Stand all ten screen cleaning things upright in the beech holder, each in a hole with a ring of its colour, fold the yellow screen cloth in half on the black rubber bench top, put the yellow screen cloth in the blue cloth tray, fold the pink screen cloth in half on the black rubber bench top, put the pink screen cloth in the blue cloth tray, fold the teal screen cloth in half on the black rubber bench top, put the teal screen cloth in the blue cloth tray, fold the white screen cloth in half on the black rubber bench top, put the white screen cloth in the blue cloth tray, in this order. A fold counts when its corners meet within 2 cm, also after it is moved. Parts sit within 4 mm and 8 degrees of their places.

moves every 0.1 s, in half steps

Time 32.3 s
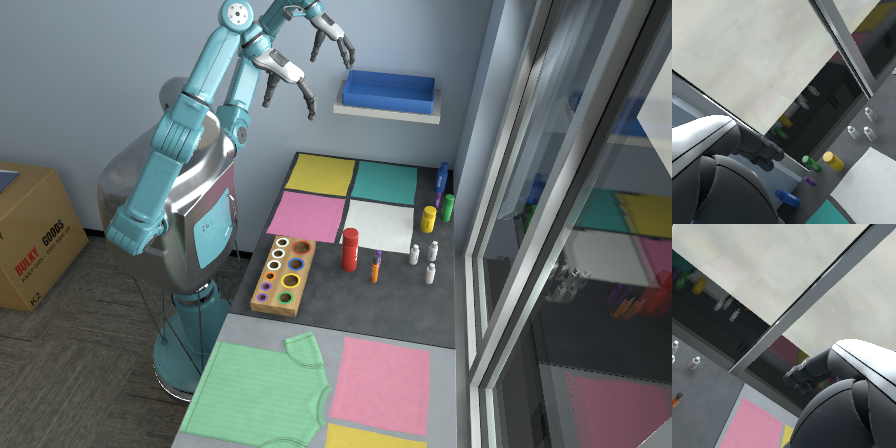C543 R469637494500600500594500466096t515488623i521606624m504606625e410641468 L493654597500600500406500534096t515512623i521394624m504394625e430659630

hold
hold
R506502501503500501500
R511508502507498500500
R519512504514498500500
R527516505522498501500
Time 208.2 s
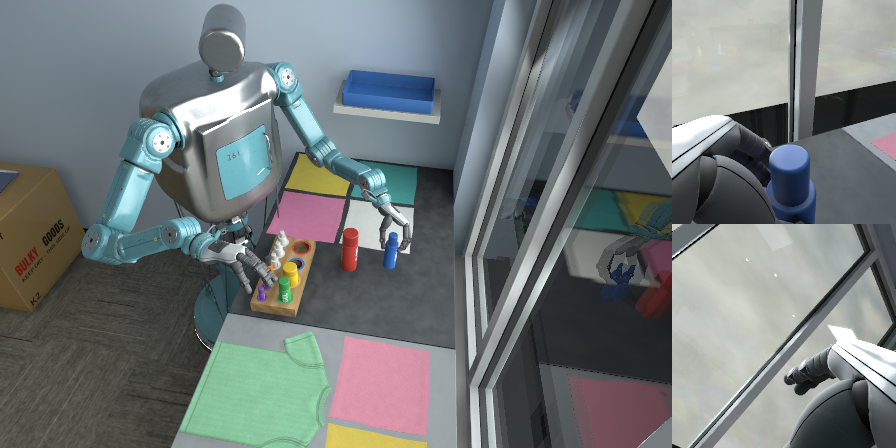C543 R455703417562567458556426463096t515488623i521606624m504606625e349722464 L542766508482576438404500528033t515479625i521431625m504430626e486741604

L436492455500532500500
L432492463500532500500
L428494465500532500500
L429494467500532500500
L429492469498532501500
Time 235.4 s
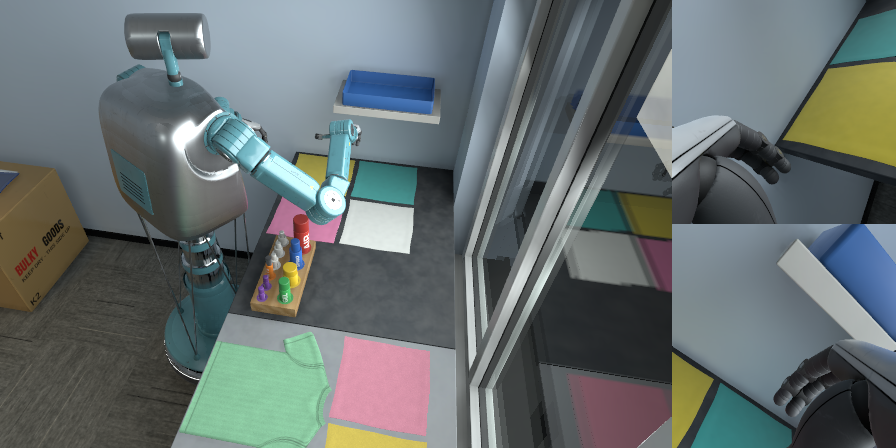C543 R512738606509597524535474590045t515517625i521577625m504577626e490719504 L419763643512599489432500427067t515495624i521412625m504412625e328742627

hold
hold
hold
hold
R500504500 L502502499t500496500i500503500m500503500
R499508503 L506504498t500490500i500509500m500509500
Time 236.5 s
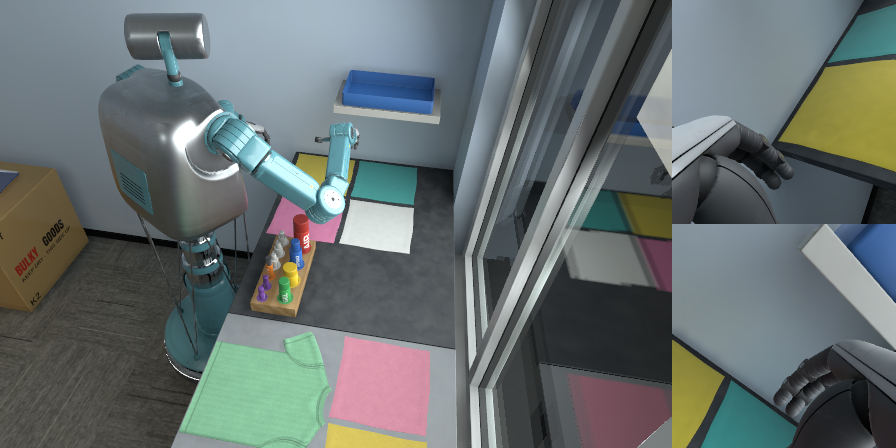C543 R511743608508597522533477592045t515517625i521577625m504577626e490721506 L423766642511599489432500426050t515485624i521421625m504419625e333744625

R494550516492496503500 L537524484t500494500i500504500m500502500
R491558520492494503500 L543526482502500503500t501484498i500510499m500504499
R492566521492492503500 L549530481505498504500t500499500i500501500m500501500
R491570523492492503500 L553532479505498504500t500504500i500498500
R491572523490494504500 L554532477505498504500t499508501e552496496
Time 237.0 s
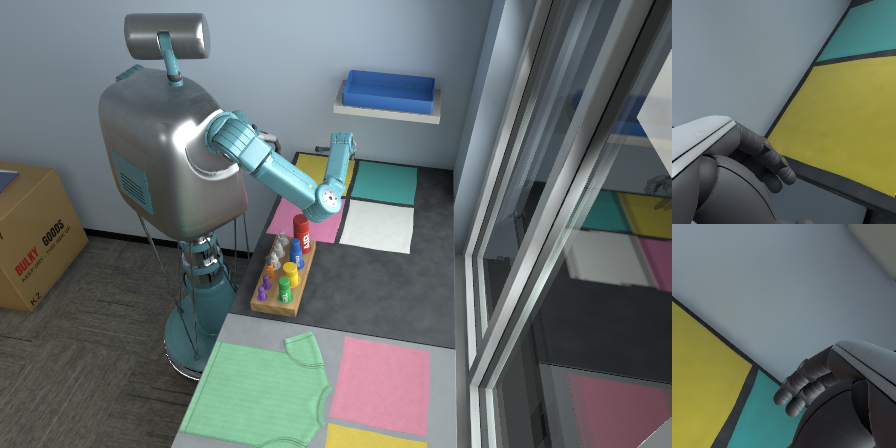C543 R509759612505599515528484595045t515517625i521577625m504577626e487725513 L434773637508599493433500425036t516477624i521427625m504423625e345746621

R491572523490494504500 L553532479505498504500e552490507
R490572521489492502500 L553532479505498504500e552492500
R491570520491492501500 L550532478503500505500
R491568520492494503500 L548532479504500502500
R493562519492494503500 L540536484504500502500
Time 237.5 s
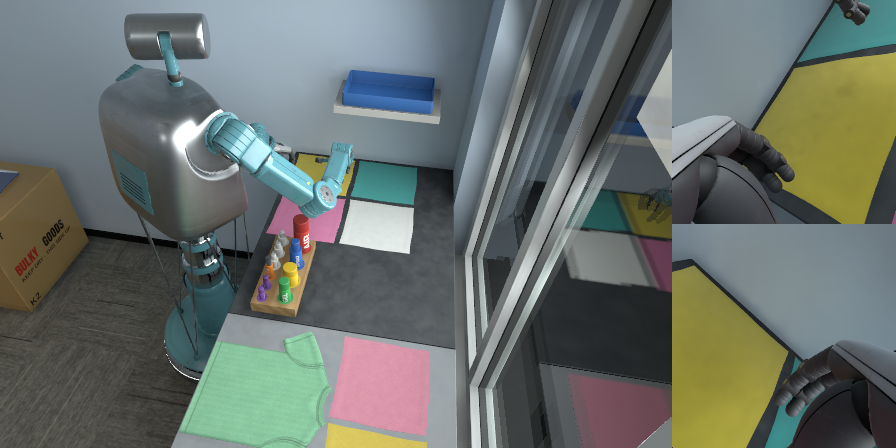C543 R506779618501600506522494597045t515517625i521577625m504577626e483729522 L449782632503600497434500425044t515483625i521424625m504423625e358744620

R495556515494496502500 L531538490504498502500
R497546514496496500500 L523536492502500503500
R498540511496498500500 L517534494502500503500
R498532508496498500500 L511530495
R499526506 L506524498503500501500
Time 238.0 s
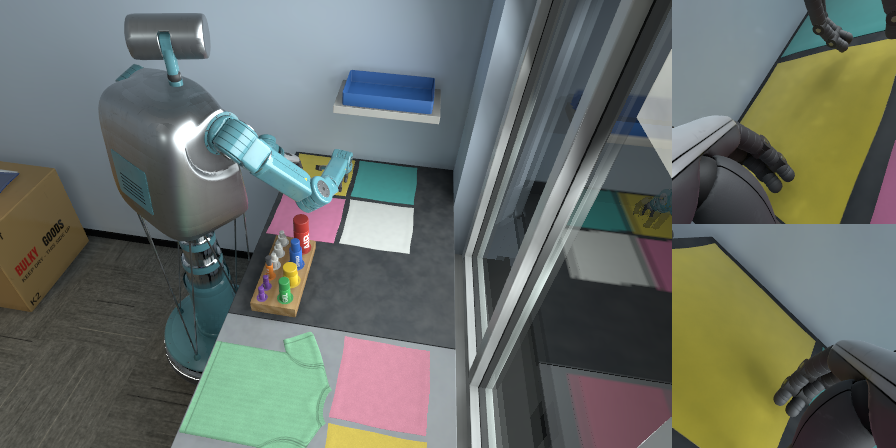C543 R505792621500600501519499598045t515517625i521577625m504577626e480730530 L455792630500600499435500424044t515483625i521424625m504423625e365743616

R499516503 L506516498
R501510502 L504510500
hold
L500502500
hold
hold
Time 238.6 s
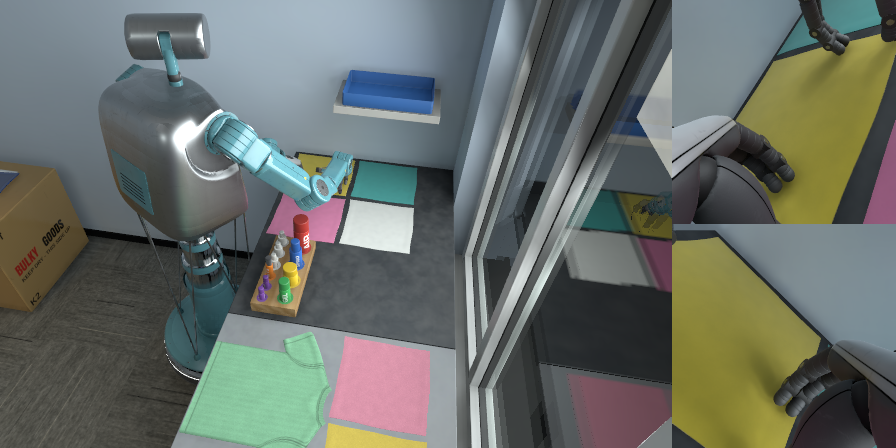C543 R505794622500600501519499598045t515517625i521577625m504577626e480730531 L456794630500600500435500424044t515483625i521424625m504423625e366743615

R500500500498500501500
hold
hold
R500502500
R500504500 L500504500
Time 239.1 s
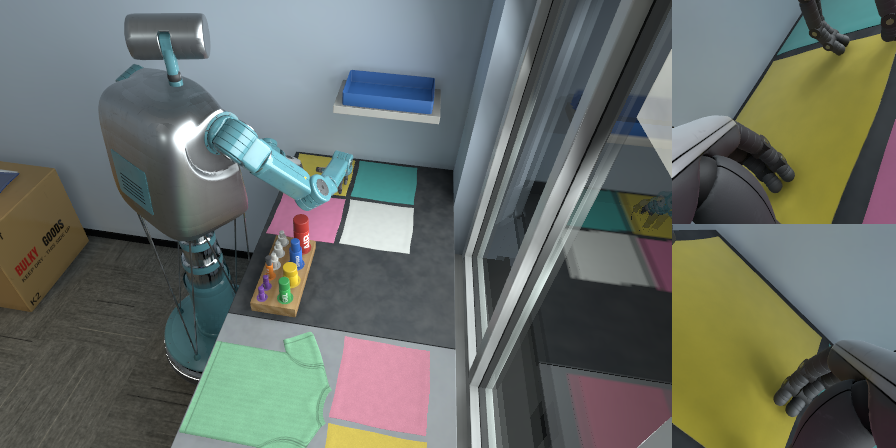C543 R505794622500600500519500598045t515517625i521577625m504577626e480730532 L456794630500600500435500424044t515483625i521424625m504423625e366743615

R500506500 L500506500
R500508500 L500508500
R499508498 L500508500
R499508498 L500508500
R500510500
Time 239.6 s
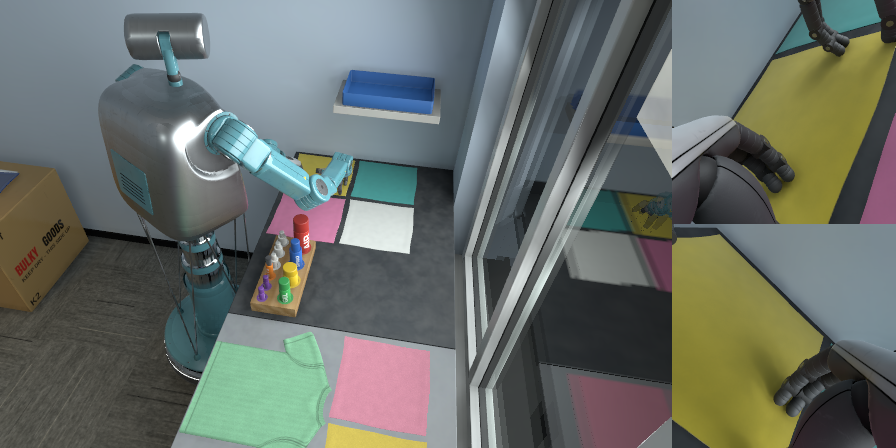C543 R505795622500600500519500598045t515517624i521577625m504577625e479730532 L456795630500600500435500424045t514483624i521424625m504423625e366743615

L498508501
R499510498 Lt501500500
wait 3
Rt500503500i500497500m500497500 Lt501497500i500502500m500503500
R500508500t500505500i500495500m500495500 L499508503t501495500i500504500m500505500
R501508502 L502508503
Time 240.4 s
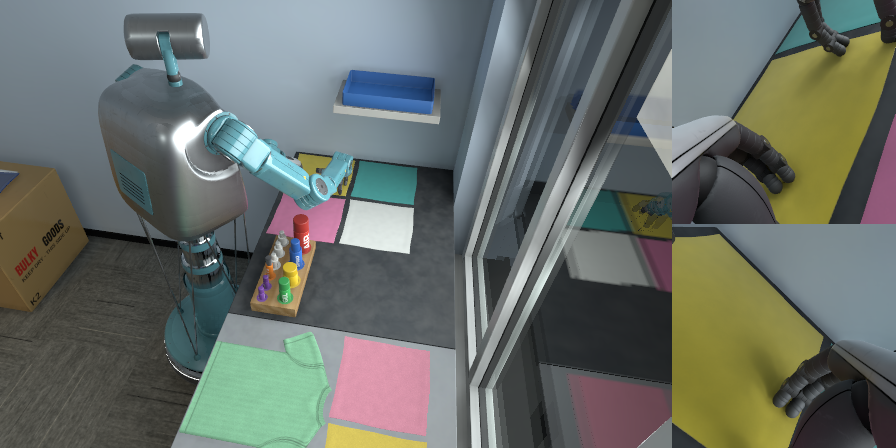C543 R505795622500600500519500598044t515516625i521575625m504576625e479730533 L456795630500600500434500424044t515483624i521425625m504424625e366743615

R500508504i500495500m500495500 L503508505t500499500i500504500m500505500
R502510506t500501500i500495500m500495500 L504508507i500504500m500505500
R502508506i500495500m500495500 L504508507t501499500i500504500m500505500
R502508506i500495500m500495500 L504506507i500504500m500505500
R502508506t500503500i500495500m500495500 L504506507t501498500i500504500m500505500
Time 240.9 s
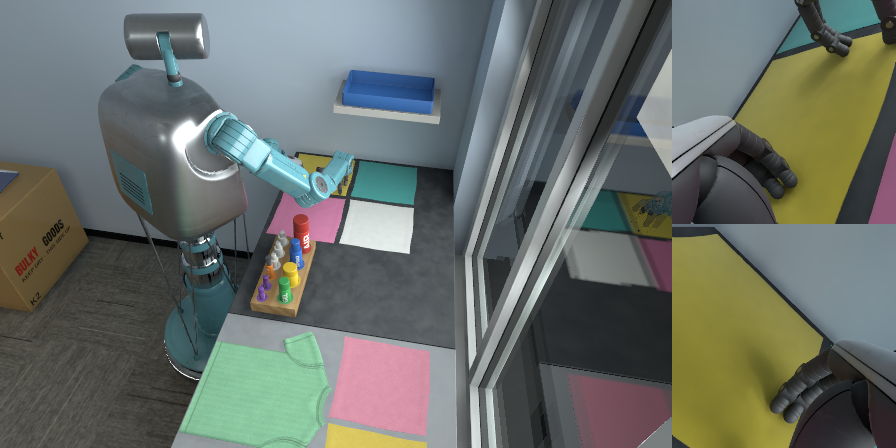C543 R505795624500600500519500598041t515512625i521567625m504569625e479730534 L457795631500600500434500424041t515488625i521432625m504431625e367742615

R502508506t500503500i500495500m500495500 L504506507i500504500m500505500
R502508506i500495500m500495500 L504508507i500504500m500505500
R502508506i500495500m500495500 L504506507i500504500m500505500
R502508506t501504499i500495500m500495500 L503506508t500496500i500504500m500505500
R502508506i500495500m500495500 L504508507t500497500i500504500m500505500
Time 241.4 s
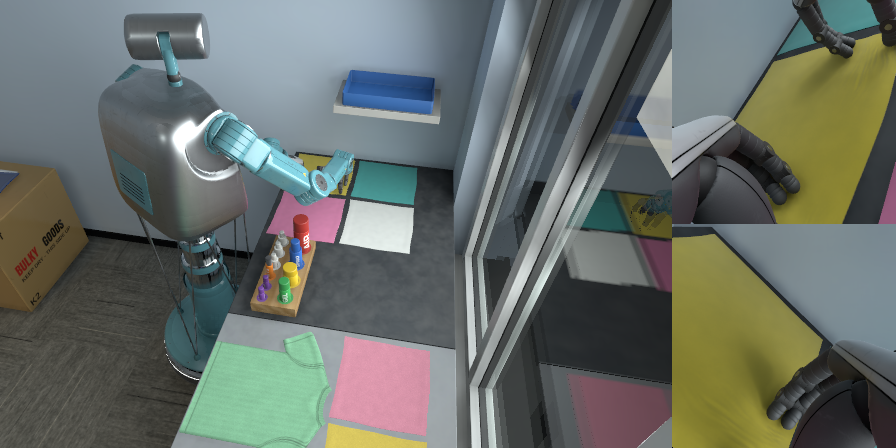C543 R506795625500600500519500598036t515511625i521560625m504563625e479729536 L458795632500600500434500425037t515490625i521437625m504437625e368742616

R500508504i500495500m500495500 L504508507i500504500m500505500
R500508504i500495500m500495500 L503508508i500504500m500505500
R500508504i500495500m500495500 L503506508i500504500m500505500
R500508504i500495500m500495500 L503508508i500504501m500505500
Ri500495499m500495500 Li500504501m500505500
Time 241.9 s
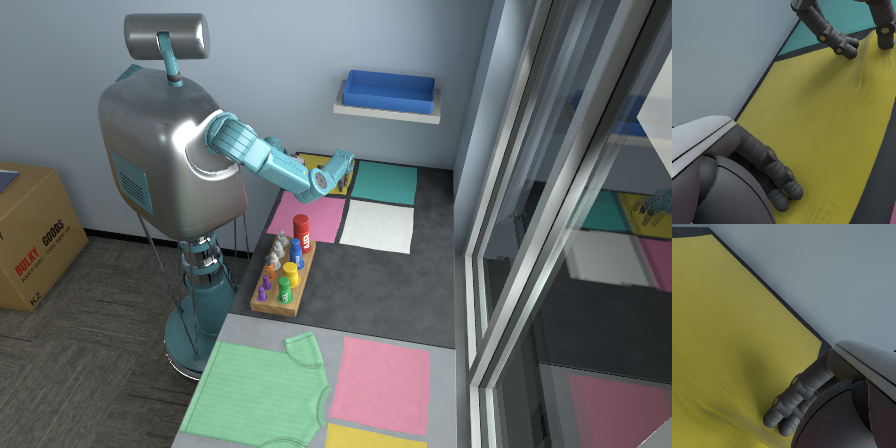C543 R506795627500600500519500598025t515514624i521552626m504555625e478729538 L459795634500600500434500424031t515491625i521445625m504444625e370741616

Ri500495499m500495500 Li500504500m500505500
Ri500496499m500497500 Li500505500m500505500
R500510496t500514499i500495498m500497498 L498508501i500506499m500505500
Rt501525496i499489495m501494497 Lm500501500
Rt502533492i498485492m501491495 Lt501487499i500505498m500503499
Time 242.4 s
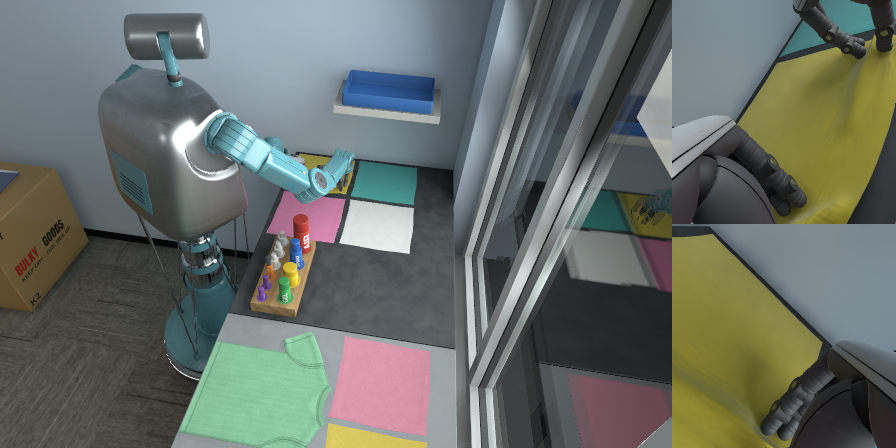C543 R506795627500600500519500598014t516518624i521544623m504551624e478729539 L460795634501600500434501424023t515488625i521452625m504448626e370741616

Rm501492497 Lt501477497i499510496m501507497
Rt502524493i498490495m500494498 Lt502468493i498515493m501511495
Lt502470492i498515493m501512495
Rt502525492i498489494m500496499 Lt502476493m500509497
Rt502526492m500494499
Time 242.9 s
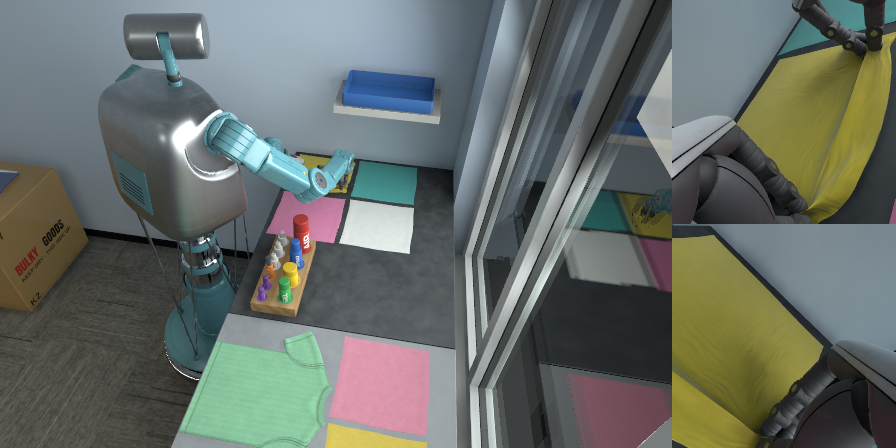C543 R506796626500600499519501598000t515527623i520541622m505543621e478729538 L459795633500600500435500424000t515473623i520460622m505457623e370741616

Rt502527491 Lt503475492
Lt503474491
hold
Rt502527491
R501506502 L499504503
R501502502 L499500503t503474491e499496510
R501496502 L499494503i498513493e499494517
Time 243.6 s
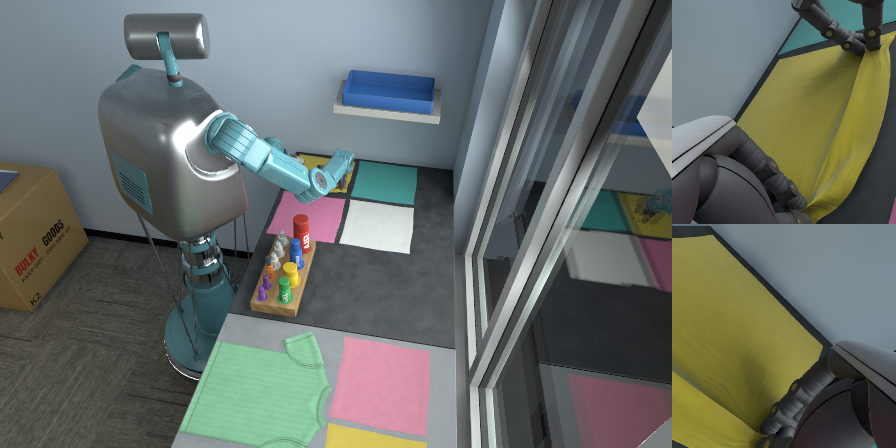C543 R506795626500600499519501598000t516529624i521542623m506541622e479729538 L459795633500600500435500424000t515471623i520458623m504457623e369741617

R500488500502500499500t502527490 L498486501e499494517
R501476497 L496476498e498498511
R500468496503500498500 L495468496e495500508
R498462494504500500500 L497462495502500499500e496500505
R499456491504500500500 L496456493503500498500e496500505
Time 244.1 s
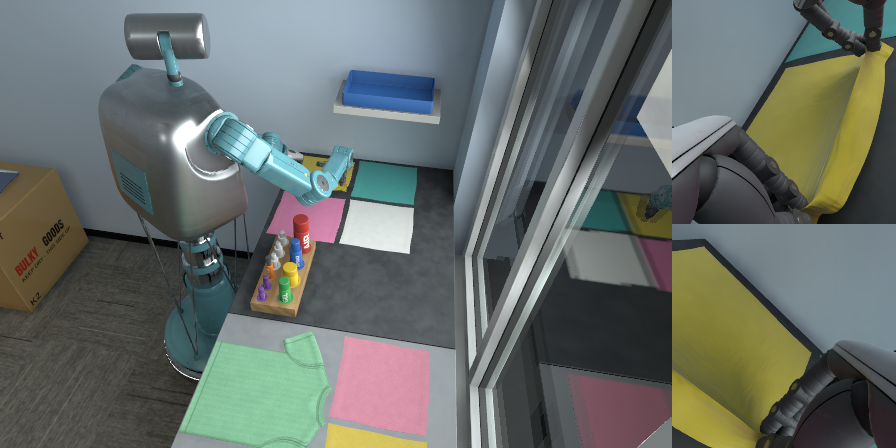C543 R506789626501600502519498598000t516529624i521543623m506541623e480729534 L458789633501600501435501424000t515471623i521458623m504457624e368740620

R498450489506500498500 L496450490505500497500
R498446489506498498500 L496446490507498496500
R500444488509498499500 L496444490507498496500
R497442488509500499500 L495444489507500496500
R497442488509500499500 L495444489506500494500
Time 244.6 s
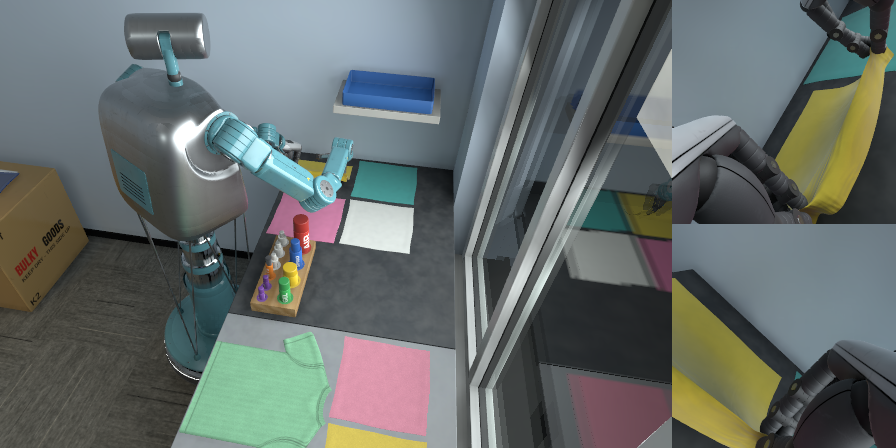C543 R505775623502600508518491598000t516529624i521543623m506541623e484728526 L458774631505600506435508424000t516471624i521458623m504457624e368740620

R498442489508500497500 L495444489506500494500
R499444491508500497500 L496444490507500496500
R498444489509500499500 L499442491507500496500t502475491e510494508
R500444488509500499500 L499444491506500494500e511492510
R499444491509500499500 L497444492506500494500
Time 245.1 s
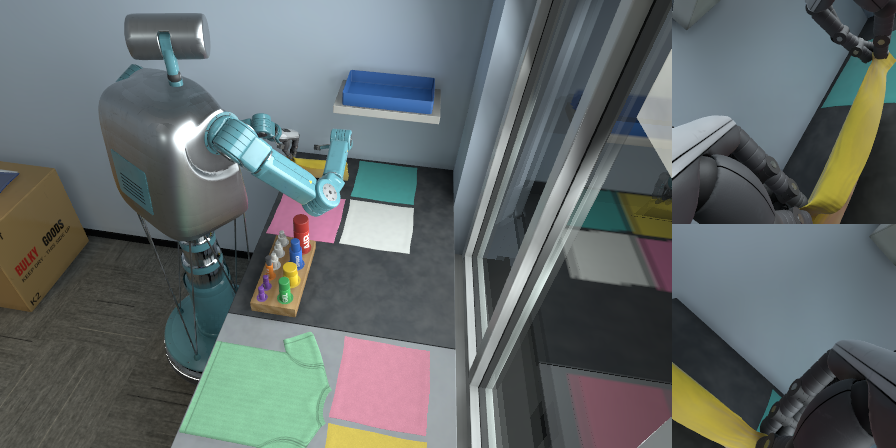C543 R505759621503599516518483597000t516529624i521543623m506542623e487725519 L457759628510599512436515425000t516469623i521457623m504457623e369739621

R499446491506500498500 L496446490507500496500
R497450492506500498500 L497450492507500496500
R500456493506500498500 L499456491505500497500
R498464494506500498500 L498462494505500497500
R500470496504500500500 L498470497
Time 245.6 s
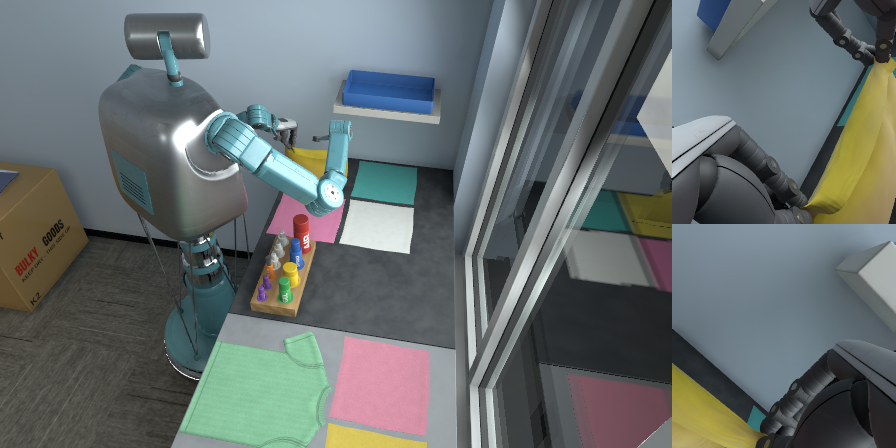C543 R505747619505597522518477596000t516529624i521543623m506542623e489723516 L457747626514598517437522426000t516469623i521457623m504457623e373738621

R500478496504498500500 L498476497502500496500t502476491
R501484497 L501484497
R499490498 L501490497
R500494500
hold
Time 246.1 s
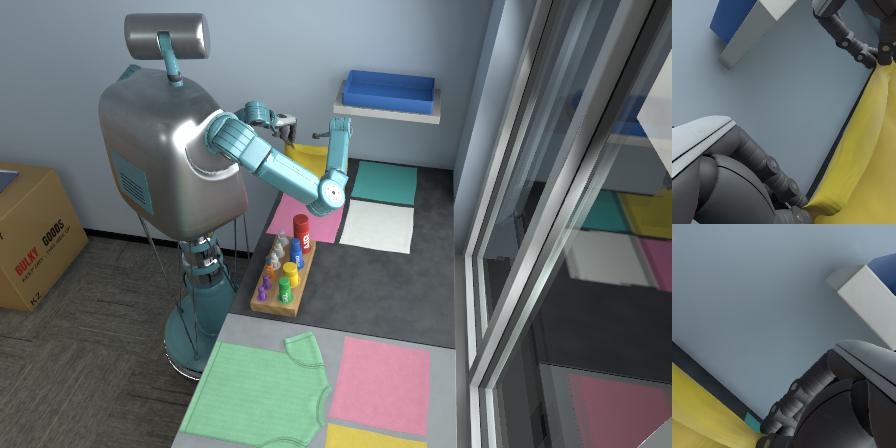C543 R504743619505597524518475595000t516529624i521543623m506542623e490722515 L457743626515597518437524426000t516469623i521457623m504457624e374737621

hold
hold
hold
hold
hold
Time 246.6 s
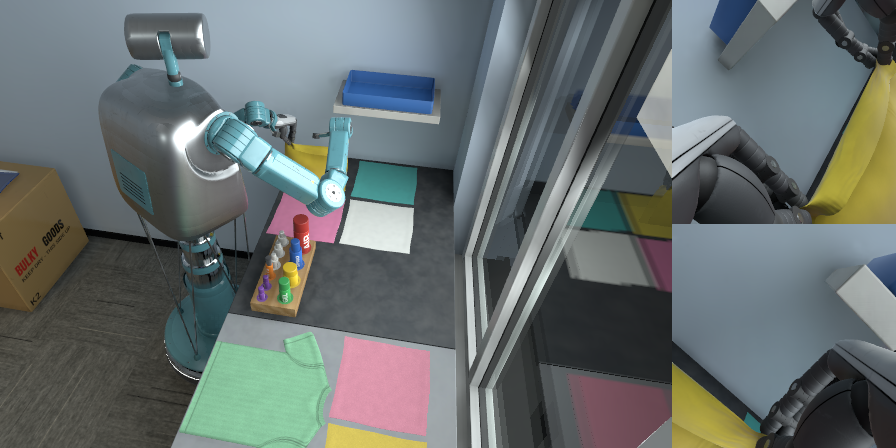C543 R504743619505597524518475595000t516529624i521543623m506542623e490722515 L457743626515597518437524426000t516468623i521457623m504457624e374737621

hold
hold
hold
hold
hold
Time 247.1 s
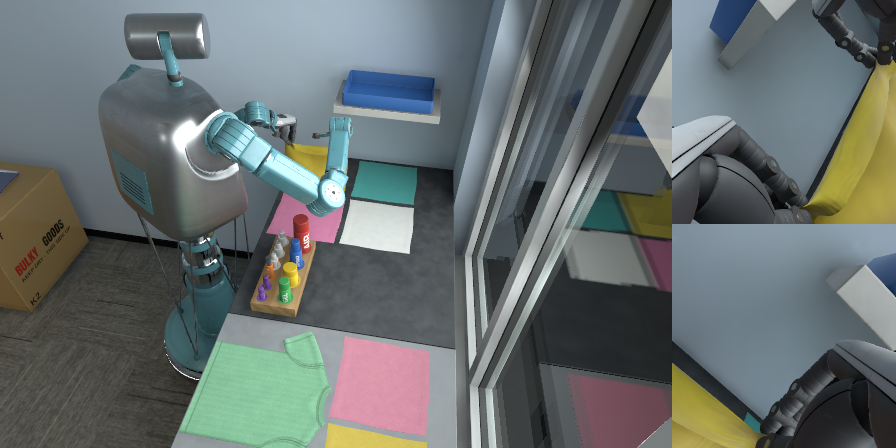C543 R504743619505597524518475595000t516529624i521543623m506542623e490722515 L457743626515597518437524426000t516468623i521457623m504457624e374737621

hold
hold
hold
hold
hold
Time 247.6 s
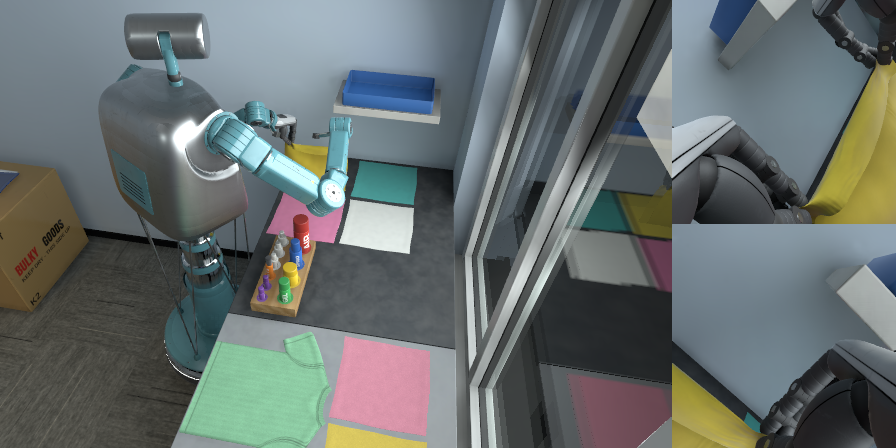C543 R504743619505597524518475595000t516529624i521543623m506542623e490722515 L457743626515597518437524426000t516468623i521456623m504457624e374737621

hold
hold
hold
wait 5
R501502502 L501502502502500499500
R502504503502500499500 L502504503
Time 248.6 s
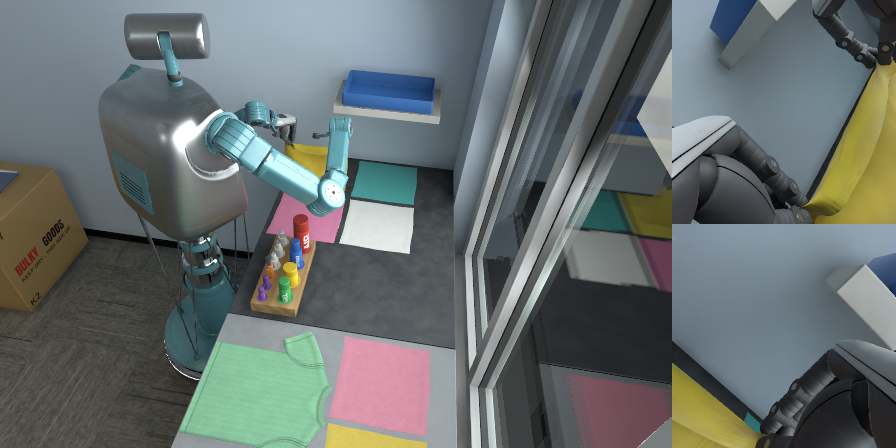C543 R504743619505597524518475595000t516529624i521543623m506542623e490722515 L457743626515597518437524426000t516468623i521456623m504457624e374737622

R504506507 L502506506502502499500
R505510508504500500500 L504508510503502498500
R506514513506502498500 L506514513505500497500
R508518516506502498500 L506518517506500494500
R510520520506500498500 L508522521506500494500
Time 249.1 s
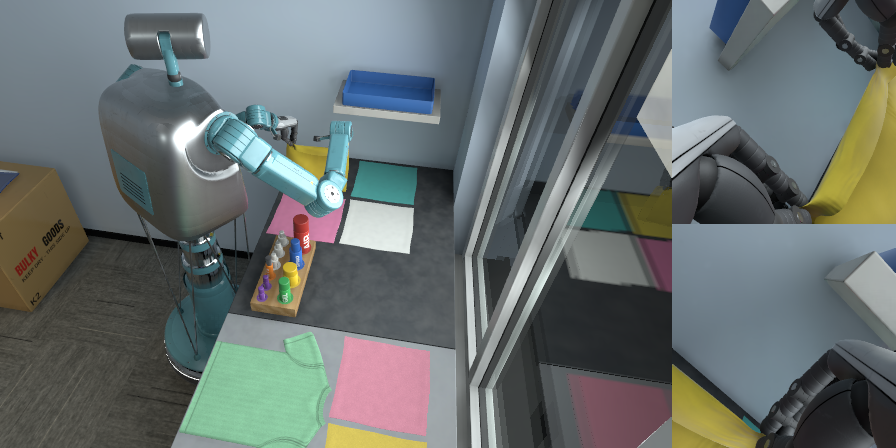C543 R506746622506596528518471594000t516529624i521543623m506542623e488723516 L458746629518596522437528427000t516468623i521456623m504457624e371738623

R512524523509500499500 L511524524506500494500
R512528526509500499500 L510528527506500494500e483500518
R511530529508500497500 L508530528506500494500
R509530530506500498500 L508532531506502494500
R509530530506500498500 L508532531504502495500
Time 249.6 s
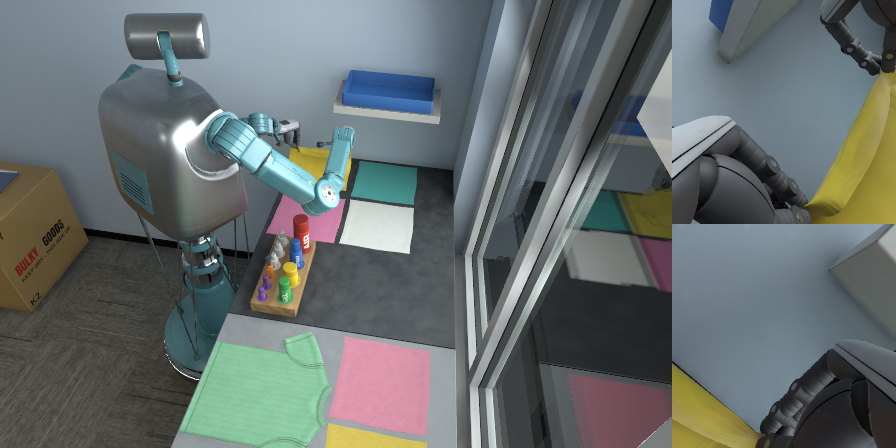C543 R508753629506594534518465592000t516529624i521543623m506542623e486726521 L461753636523594527439535429000t516468623i521456623m504457624e367738626

R508530531506500498500 L508532531504500495500
R508532531 L508532531
R508532531503500498500 L505532530503500498500
R508532531504500500500 L505532530503500498500
R506532532504500500500 L506532532
